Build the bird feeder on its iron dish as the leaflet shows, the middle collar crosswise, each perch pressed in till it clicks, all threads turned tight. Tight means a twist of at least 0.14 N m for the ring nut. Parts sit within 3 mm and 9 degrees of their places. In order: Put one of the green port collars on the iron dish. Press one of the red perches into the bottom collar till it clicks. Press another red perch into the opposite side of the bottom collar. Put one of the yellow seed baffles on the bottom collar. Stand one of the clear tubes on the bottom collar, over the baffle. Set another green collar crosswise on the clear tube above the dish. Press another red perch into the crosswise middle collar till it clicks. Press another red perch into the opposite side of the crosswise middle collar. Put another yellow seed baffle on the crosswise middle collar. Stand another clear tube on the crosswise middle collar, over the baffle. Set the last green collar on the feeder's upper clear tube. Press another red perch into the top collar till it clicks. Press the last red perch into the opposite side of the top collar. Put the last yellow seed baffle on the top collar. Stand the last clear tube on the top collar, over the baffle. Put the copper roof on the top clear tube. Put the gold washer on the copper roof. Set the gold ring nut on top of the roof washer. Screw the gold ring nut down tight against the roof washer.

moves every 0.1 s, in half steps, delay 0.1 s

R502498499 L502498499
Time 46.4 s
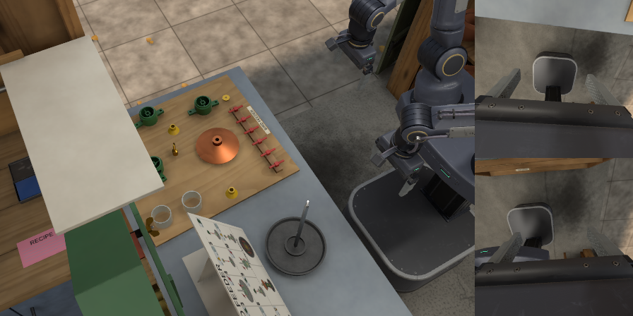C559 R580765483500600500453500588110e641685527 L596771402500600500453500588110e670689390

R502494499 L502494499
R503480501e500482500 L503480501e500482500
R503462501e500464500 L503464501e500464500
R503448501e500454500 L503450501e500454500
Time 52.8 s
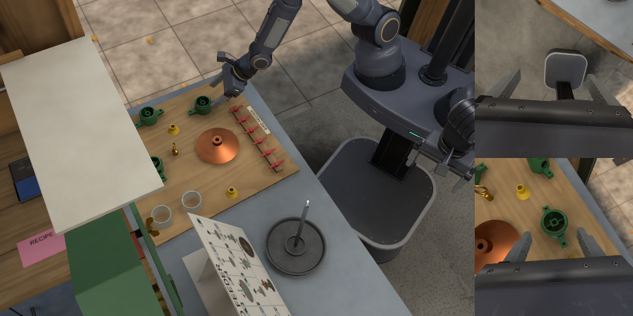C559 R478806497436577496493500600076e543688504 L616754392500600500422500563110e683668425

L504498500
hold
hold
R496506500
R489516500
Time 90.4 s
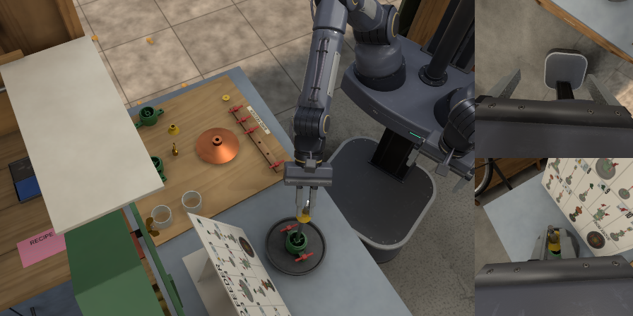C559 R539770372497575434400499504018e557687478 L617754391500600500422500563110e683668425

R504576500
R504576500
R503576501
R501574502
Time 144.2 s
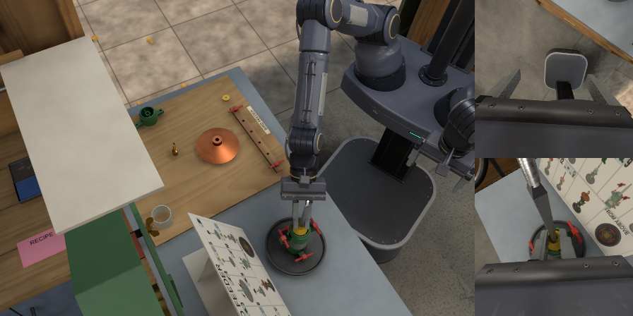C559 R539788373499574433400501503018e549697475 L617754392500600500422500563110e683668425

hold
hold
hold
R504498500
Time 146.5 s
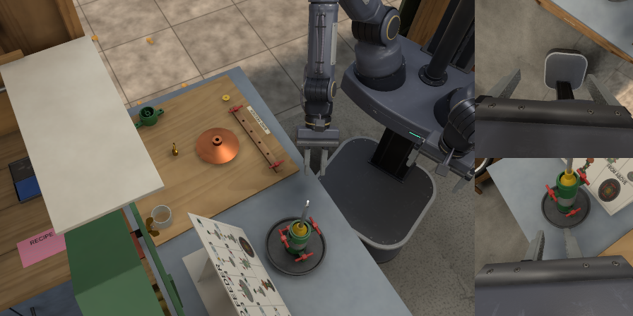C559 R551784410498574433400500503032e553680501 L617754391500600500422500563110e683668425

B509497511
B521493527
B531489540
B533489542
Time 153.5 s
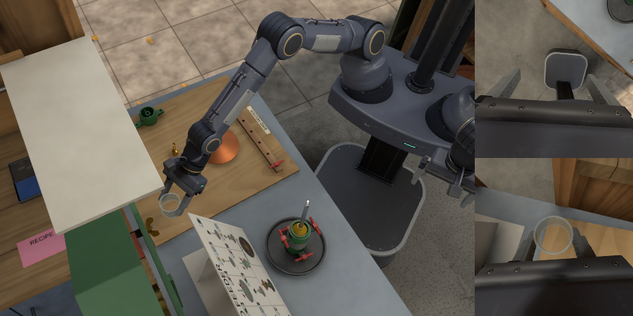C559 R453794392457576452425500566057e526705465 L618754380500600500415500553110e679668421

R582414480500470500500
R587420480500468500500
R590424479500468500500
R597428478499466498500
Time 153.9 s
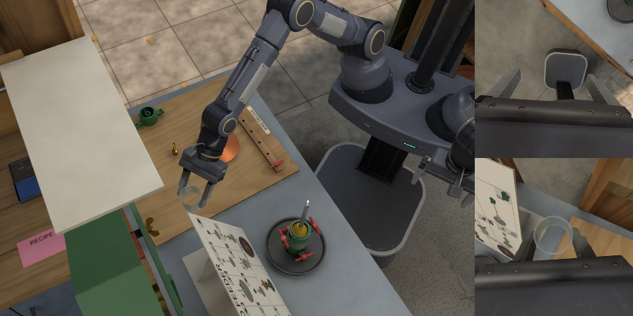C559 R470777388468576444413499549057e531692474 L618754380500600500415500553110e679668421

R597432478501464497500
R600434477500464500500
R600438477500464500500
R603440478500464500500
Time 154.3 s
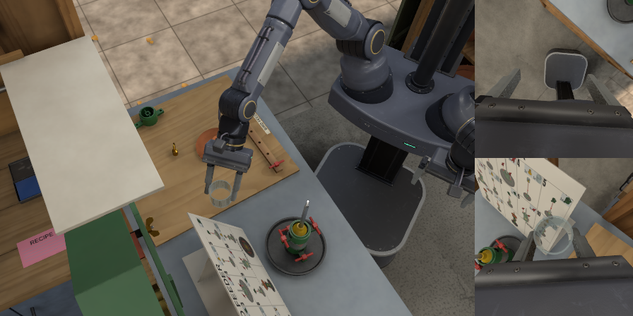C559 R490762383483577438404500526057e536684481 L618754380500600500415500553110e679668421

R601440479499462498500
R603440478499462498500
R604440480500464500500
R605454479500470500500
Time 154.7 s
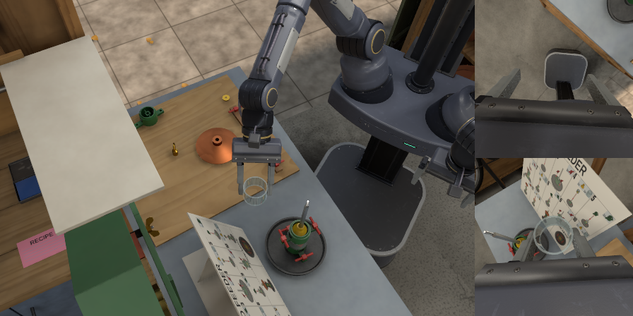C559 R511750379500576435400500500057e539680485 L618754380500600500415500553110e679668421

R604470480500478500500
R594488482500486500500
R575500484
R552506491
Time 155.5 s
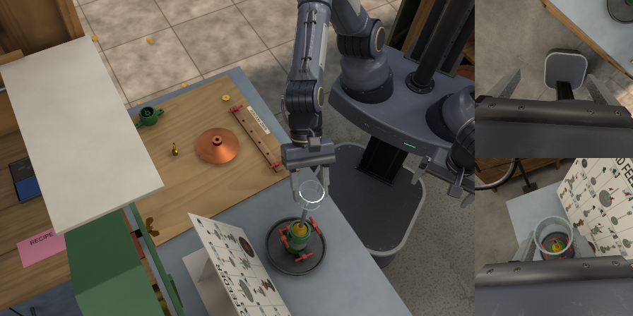C559 R540745372511577437402500482057e546677484 L618754380500600500415500553110e679668421

hold
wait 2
R500508504
R498518507
R500528506
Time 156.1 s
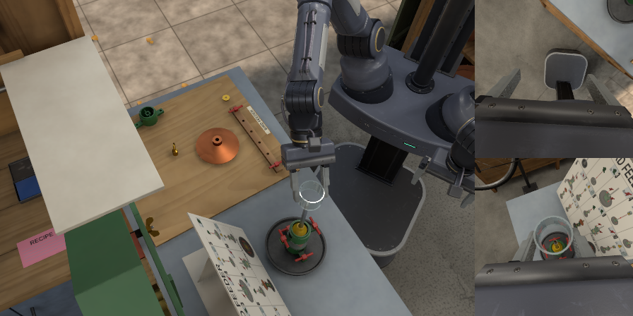C559 R540745373511577437402500482057e546677484 L618754380500600500415500553110e679668421

R501536504
R501554502
R500568500
R501578502
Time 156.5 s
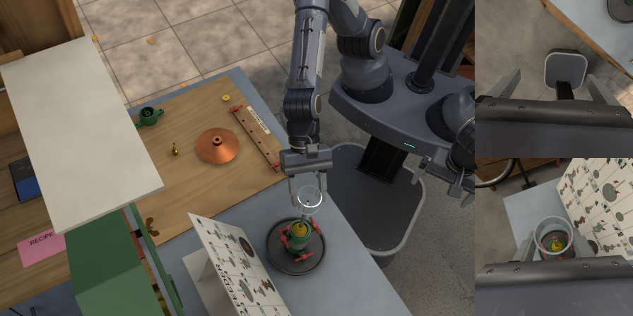C559 R539753373511577437402500482057e544678482 L618754380500600500415500553110e679668421

R501580504500500500500
R501582504
R501580502
R501578502
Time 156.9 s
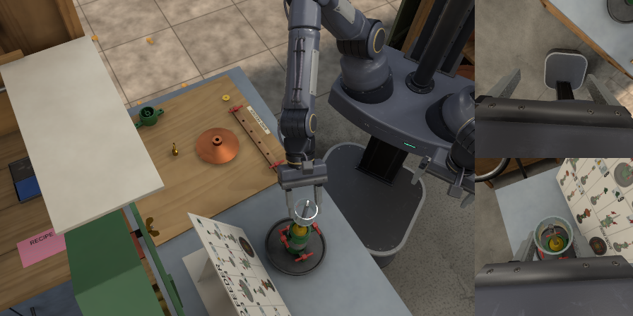C559 R539771373511577437402500482057e539684477 L618754380500600500415500553110e679668421

R501574502
R501556502
R501540502
R501526502
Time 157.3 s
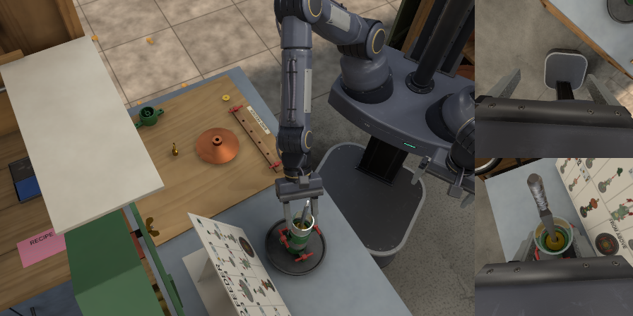C559 R539786373512577437402500482057e534691471 L618754380500600500415500553110e679668421

R503518503500500500516
R501510502
hold
hold
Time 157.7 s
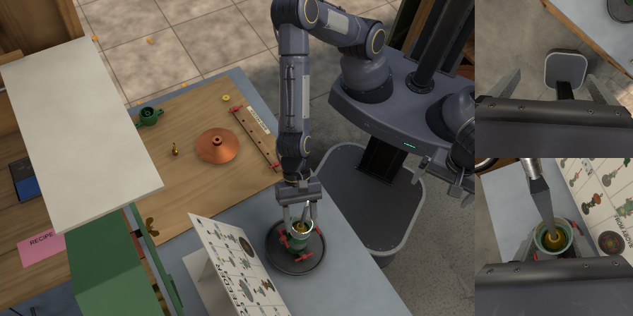C559 R540790373511577437402500482057e532693469 L618754380500600500415500553110e679668421

hold
hold
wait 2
R501492513
R496486529
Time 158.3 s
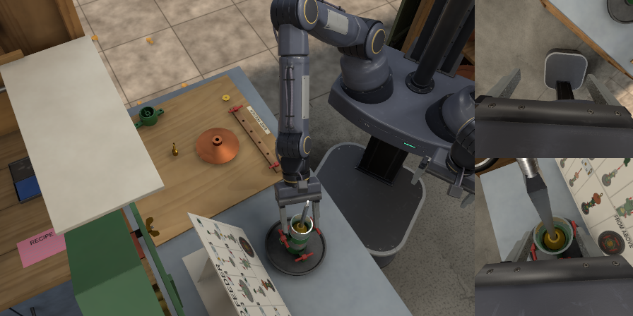C559 R539790373511577437402500482073e532694469 L618754380500600500415500553110e679668421

R492478557
R486474576500500500504
R474478589500506500500
R458486593500514500500
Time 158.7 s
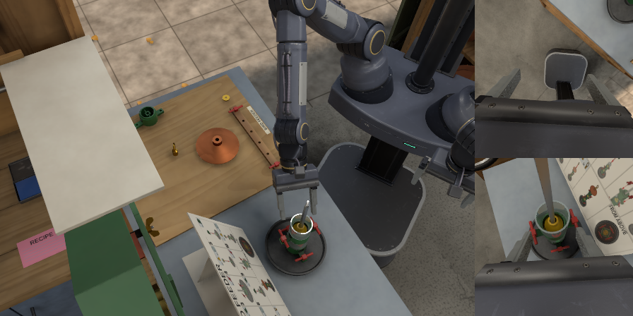C559 R537787383511577437402500482073e531689479 L618754380500600500415500553110e679668421

R440498589500522500500
R428508581500528500500
R420514577500532500500
R416514579500536500500
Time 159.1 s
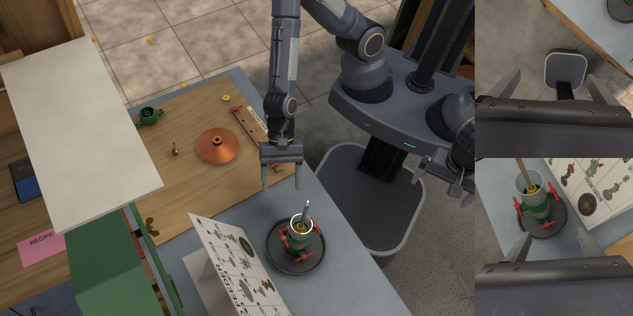C559 R526786401502577436400500497077e530686495 L618754380500600500415500553110e679668421

R420514577500534500500
R421514579500534500500
R421514579500534500500
R421512579500534500500
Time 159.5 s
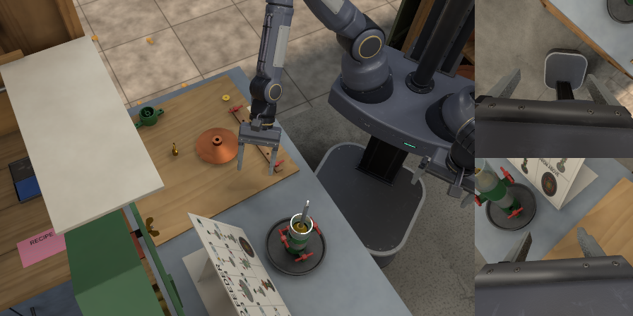C559 R508789418486576437402500522077e530686505 L618754380500600500415500553110e679668421

R417514581501536502500
R421512579501534502500
R420514582500534500500
R420512582500534500500
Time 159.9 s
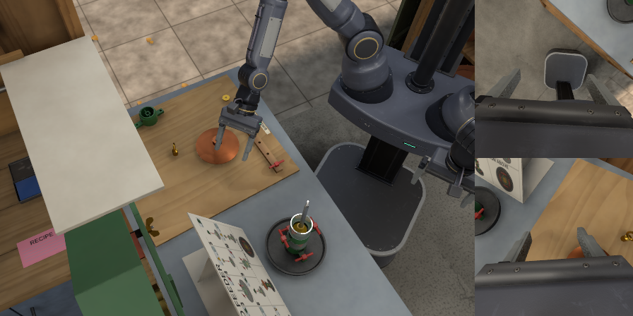C559 R491792434471576443411500545077e530687512 L618754380500600500415500553110e679668421

R422514581500534500500
R422512581500534500500
R424512580500534500500
R422514581501534502500
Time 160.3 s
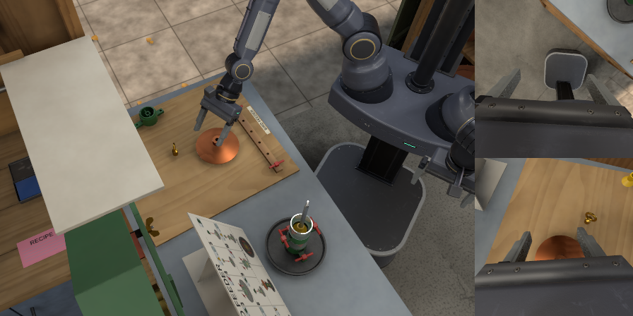C559 R474795451458576451425501566077e528689518 L618754380500600500415500553110e679668421

R422514583501534502500
R422512583500536500500
R422512583500536500500
R425512580500534500500
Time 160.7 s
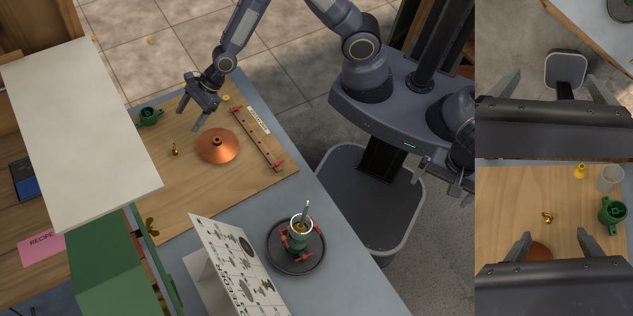C559 R457799468447577463443501582077e526692519 L618754380500600500415500553110e679668421

R427512579503532501500
R433512572501530502500
R442514556500524500500
R453520539500518500500
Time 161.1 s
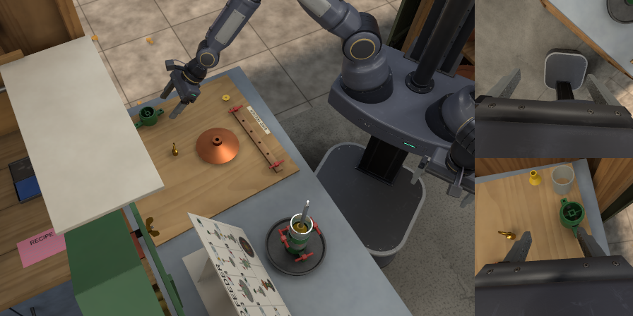C559 R441802484440577477464500593077e522696516 L618754380500600500415500553110e679668421

R468518517
R481516505501504502500
hold
hold
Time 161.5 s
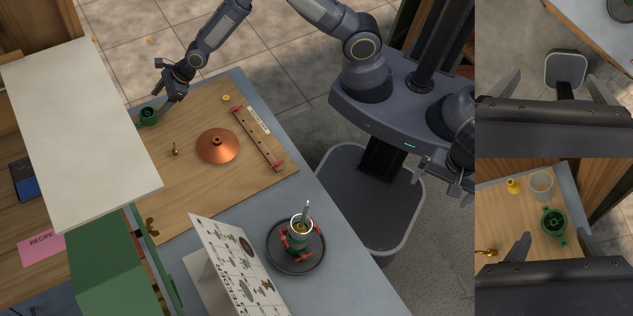C559 R433806489438577482472500596077e518701514 L618754380500600500415500553110e679668421

hold
R503498501
hold
R496506500
R490514495
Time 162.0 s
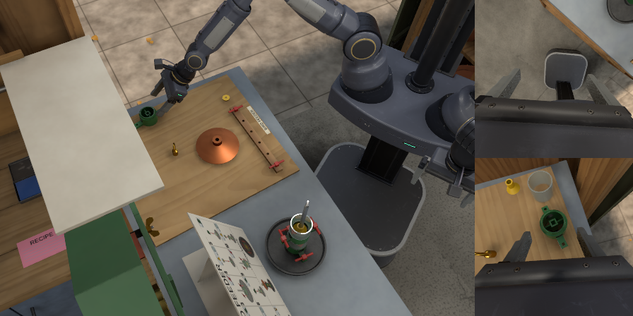C559 R433807489438576482472500596077e518701514 L618754380500600500415500553110e679668421

R483526494
R476534492
R474536493
R476530492500500500500
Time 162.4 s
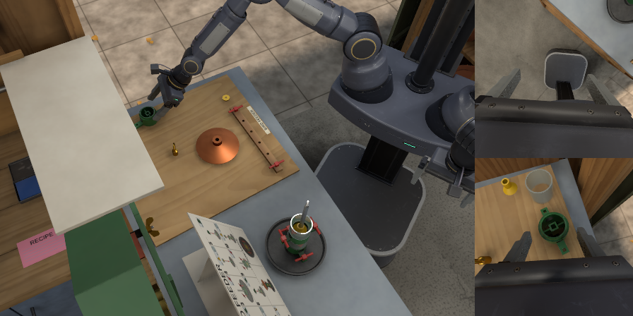C559 R429812487438577482472500596077e514707512 L618754380500600500415500553110e679668421

R483522494
R488514496500500500460
R496506500500500500460
R498500501500500500460
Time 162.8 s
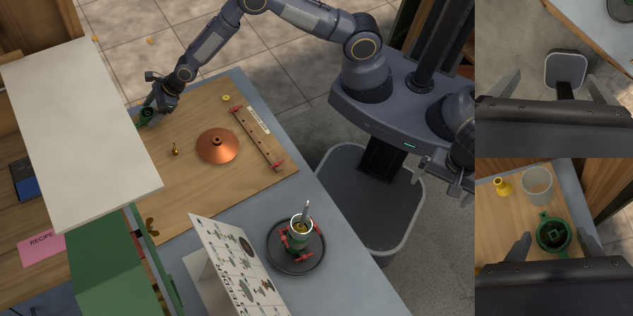C559 R424818486439577482472500596077e511714510 L618754380500600500415500553110e679668421

R503498501500500500460
R503498501501500502460
R503498501501500502490
R503500501500500500490
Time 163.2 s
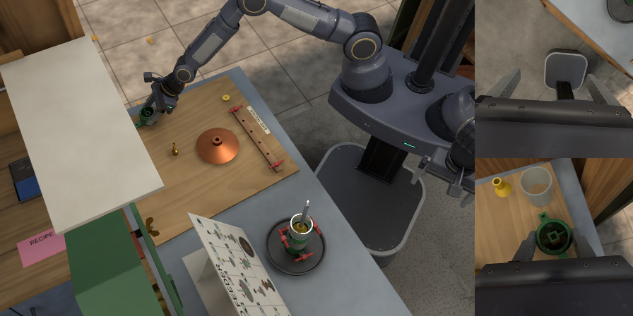C559 R424818486438577482472500596057e510714510 L618754380500600500415500553110e679668421

R503500501500500500490
hold
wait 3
R503486501
R504470499
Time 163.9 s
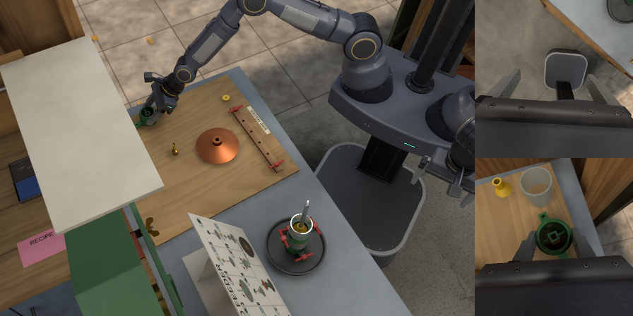C559 R424818486438577482472500596057e510714510 L618754380500600500415500553110e679668421

R510444492500498500500
R521426481500496500500
R538426464500492500500
R555440447500488500500
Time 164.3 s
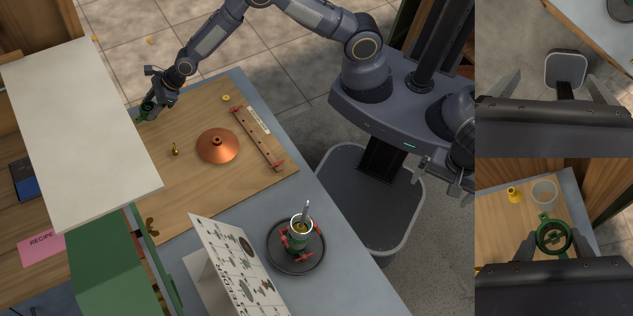C559 R426806483439577481470500595057e514706509 L618754380500600500415500553110e679668421

R565448435500486500500
R570448431500486500500
R572448430500484500500
R572450430500484500500
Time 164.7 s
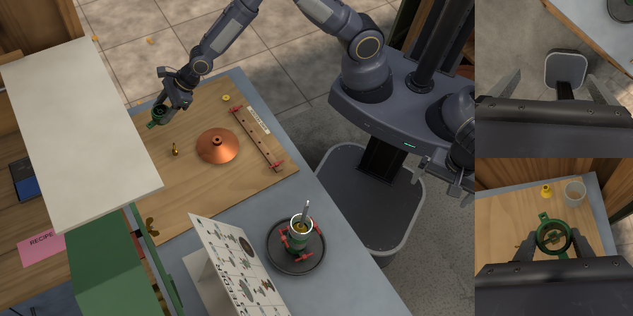C559 R440795470441577475461500592057e523694505 L618754380500600500415500553110e679668421

R571450428500484500500
R573450427500484500500
R573450427500484500500
R573448427500484500500
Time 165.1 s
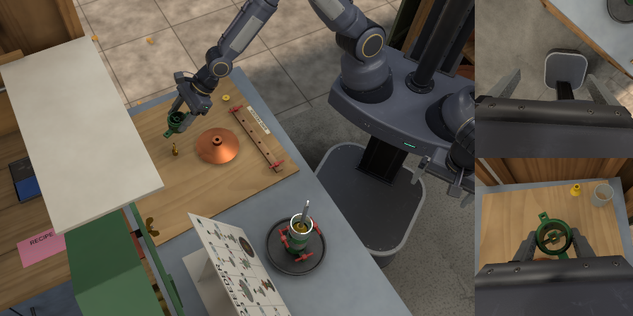C559 R455785455444577468450500587057e533683499 L618754380500600500415500553110e679668421

R573448427500482500500
R575448427500478500500
R574450429499476498500
R574450429499474498500e545476496
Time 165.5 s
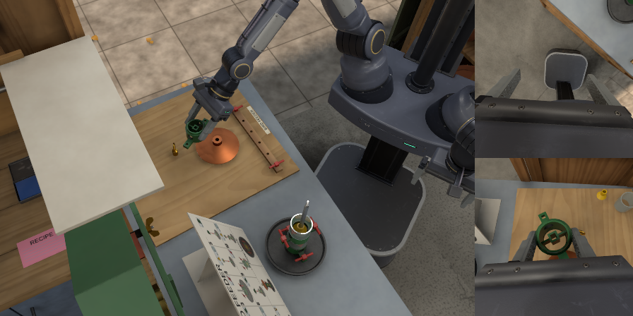C559 R470775440449577461439500579057e544675495 L618754380500600500415500553110e679668421

R575450427500470500500e540478500
R577448426500466500500e533482507
R575448427500464500500
R576450429498464501500
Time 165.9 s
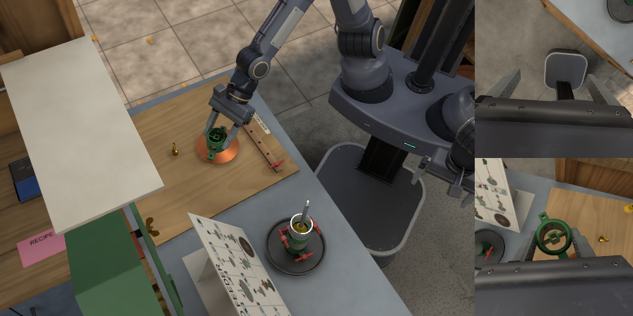C559 R485765424459577451423500564057e553671495 L618754380500600500415500553110e679668421

R577450428498462501500
R576450429500460500500
R576450430500460500500
R576450430500462500500
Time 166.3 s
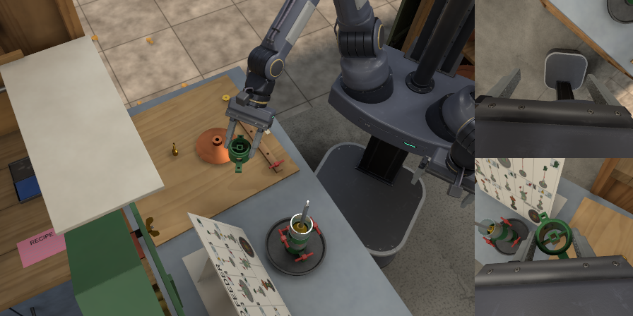C559 R501755409474577441408500540057e556669498 L618754380500600500415500553110e679668421

R576448430499462498500
R574452431499462498500
R578454430498464501500
R578462430498468501500
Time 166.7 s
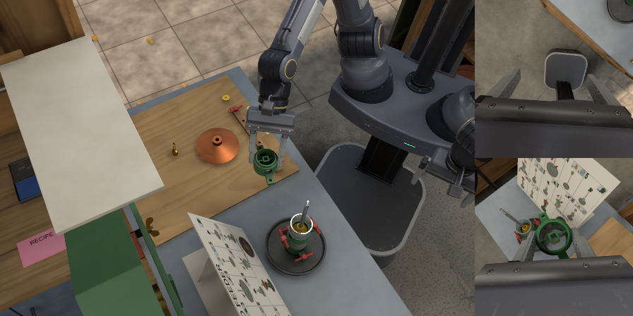C559 R517745394492577437401500513057e556669496 L618754380500600500415500553110e679668421

R578476430500478500500
R576490430500486500500
R565502441
R552506452
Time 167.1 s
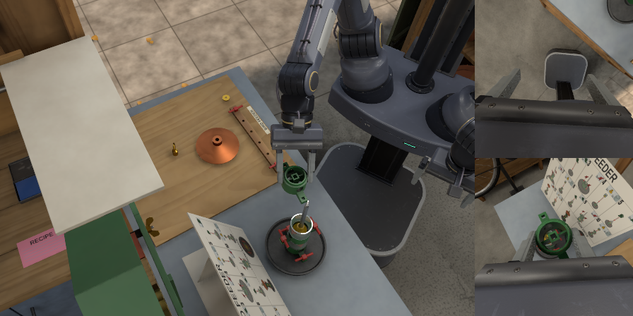C559 R532741379501577436400500498057e556670488 L618754380500600500415500553110e679668421

R537506467
R524502478
hold
R504498499
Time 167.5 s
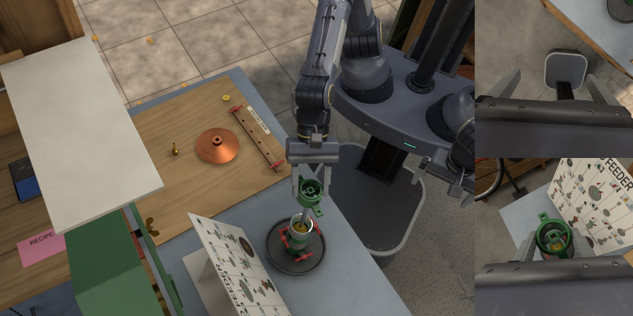C559 R539742373501577436400500499057e559671482 L618754380500600500415500553110e679668421

hold
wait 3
R500498504
hold
hold
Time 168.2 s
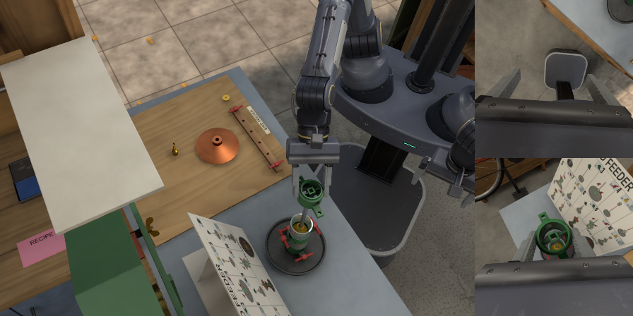C559 R539742373501577436400500499057e559671482 L618754380500600500415500553110e679668421

hold
R501508502
R501520502499500498500
R501528502
R501530502
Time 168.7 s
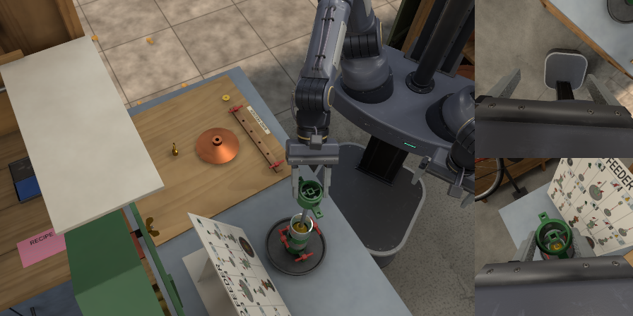C559 R539744373501577436400500499057e558671481 L618754380500600500415500553110e679668421

R503532501
R501532504
R501530504
R501530502e498508484
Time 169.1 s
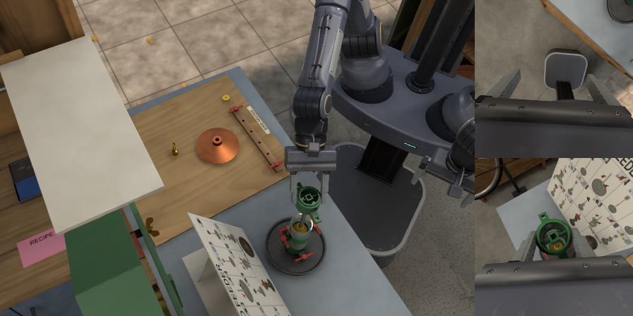C559 R539751373501577436400501499057e556672479 L618754380500600500415500553110e679668421

R501534502
R501538502
R501552502
R501566502
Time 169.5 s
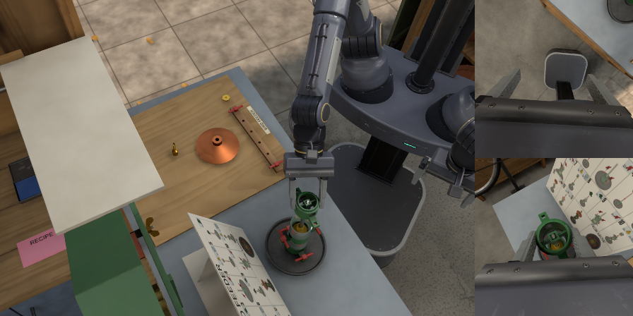C559 R539759373501577436400501499057e555674476 L618754380500600500415500553110e679668421

R501574502
R501568502
R501550502
R501538502
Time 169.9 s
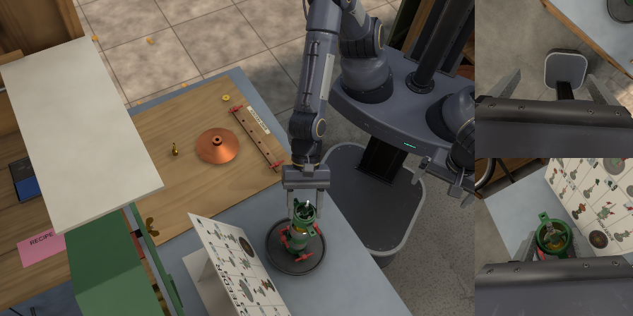C559 R539773373501577436400501499057e550679471 L618754380500600500415500553110e679668421

R501524502
R501516502500500500515
R501508502
R501504502
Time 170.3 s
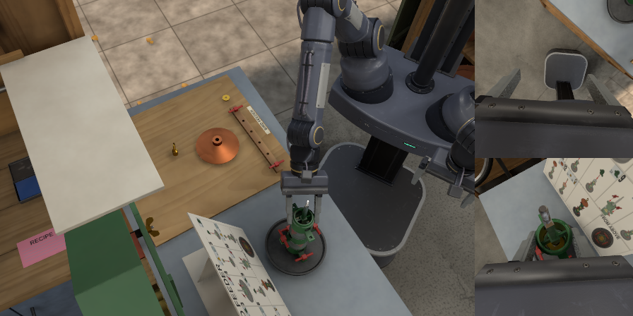C559 R539779373501577436400501499057e547682469 L618754380500600500415500553110e679668421

hold
hold
hold
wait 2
R501492515
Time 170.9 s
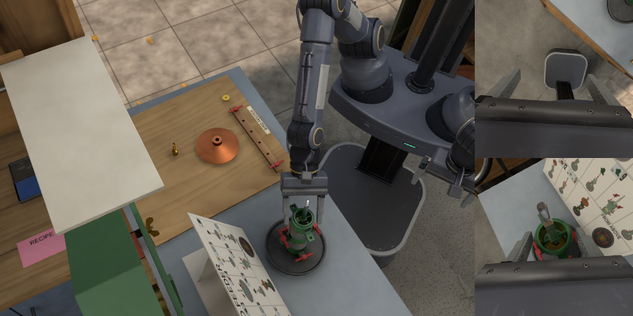C559 R539780373501577436400501499072e547682468 L618754380500600500415500553110e679668421

R501486530
R499478554
R501476575500500500460
R501482592500504500460
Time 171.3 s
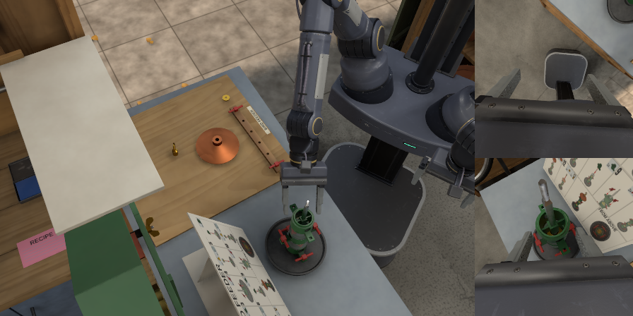C559 R539777380501577436400500499072e547680474 L618754380500600500415500553110e679668421

R499494603500512500460
R497514606500522500500
R496530602502530499460
R496540598502536499461
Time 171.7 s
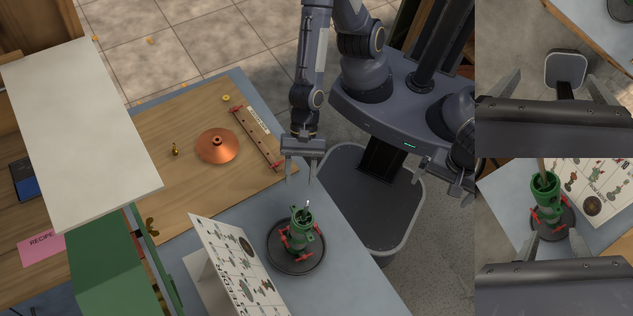C559 R538777401494576436400500510043e548674489 L618754380500600500415500553110e679668421

R496542591500538500500
R496542581500536500500
R493542573500538500500
R494542564503538501500
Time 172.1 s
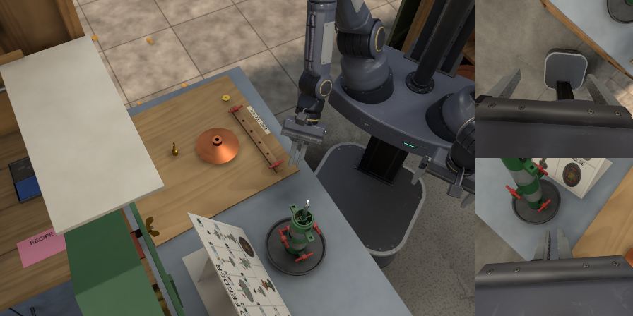C559 R537786419478576439407501536011e550673493 L618754380500600500415500553110e679668421

R497542555503536501500e481518460
R497542548500536500500e475524452
R496544546500538500500e474530443
R497542544500538500500
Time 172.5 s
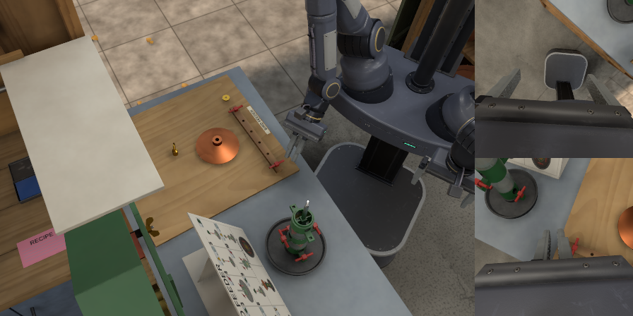C559 R536795430462577448420501559011e546676486 L618754380500600500415500553110e679668421

R497542544500538500500
R497540544500536500500
R499540541501534502500
R501542536501528502500
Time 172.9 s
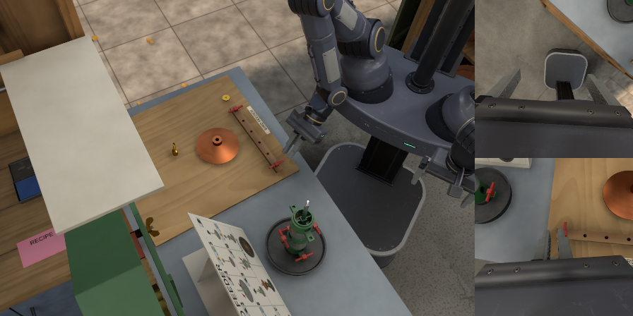C559 R535804439450577460438501579011e542684473 L618754380500600500415500553110e679668421

R502544527500522500500
R500536517500514500500
R500526506
hold
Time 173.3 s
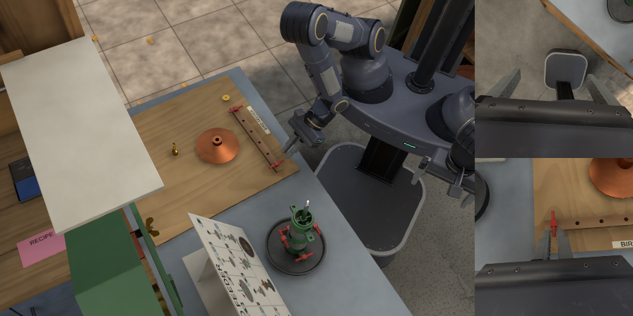C559 R535812444445577467450500586011e537695461 L618754380500600500415500553110e679668421

R501504502
hold
hold
R494508496
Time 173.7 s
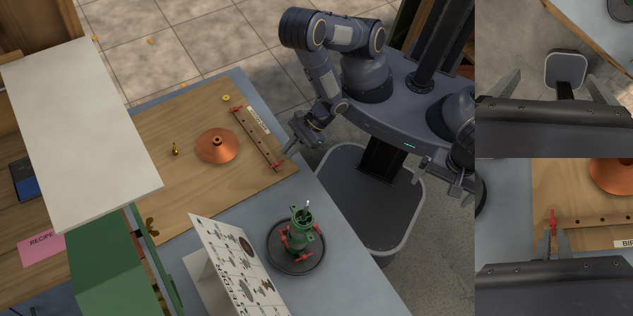C559 R535814444444577467449500586011e537697459 L618754380500600500415500553110e679668421

R488516492
R486520492
R489516493
R492514495
